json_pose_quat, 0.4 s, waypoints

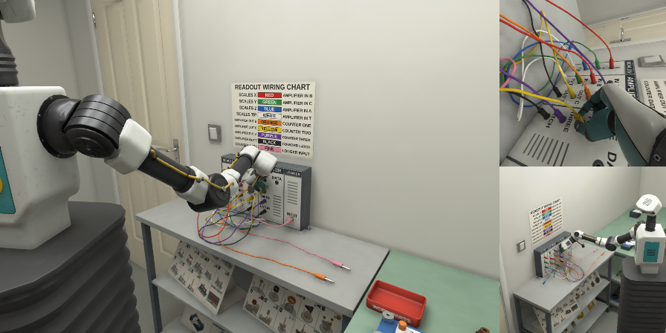R 655 -439 147, 54 -33 -77, 52 85 0, 1, tips 15 36 124, 16 59 126, 7 45 62, -10 43 56, -22 42 51. Base. Camera -531 -563 595, 95 14 -28, 14 -99 -2
{"arm": {"position": [0.655, -0.439, 0.147], "rotation": [0.323, 0.255, 0.907, -0.091], "gripper": 0.001, "thumb": [0.015, 0.036, 0.124], "index": [0.016, 0.059, 0.126], "middle": [0.007, 0.045, 0.062], "ring": [-0.010, 0.043, 0.056], "little": [-0.022, 0.042, 0.051]}, "base": [0.000, 0.000, 0.000]}

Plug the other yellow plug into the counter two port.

{"arm": {"position": [0.649, -0.436, 0.158], "rotation": [0.322, 0.255, 0.907, -0.091], "gripper": 0.010, "thumb": [0.015, 0.028, 0.124], "index": [0.015, 0.065, 0.126], "middle": [0.007, 0.045, 0.065], "ring": [-0.010, 0.042, 0.057], "little": [-0.022, 0.041, 0.052]}}
